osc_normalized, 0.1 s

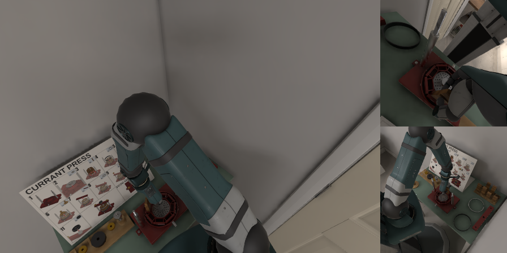R 386 166 77, 33 9 -94, -87 -37 -34, 9, tips 17 26 107, 19 55 108, 6 45 67. Base. Camera 14 143 875, 64 -26 -72, -38 -93 0

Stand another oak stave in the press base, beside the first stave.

[0.000, 0.000, 0.000, 0.000, 0.000, 0.000, 0.64, -0.003, -0.025, 0.000, -0.006, 0.047, -0.003, 0.000, 0.000, 0.000, 0.000, 0.000, 0.000]
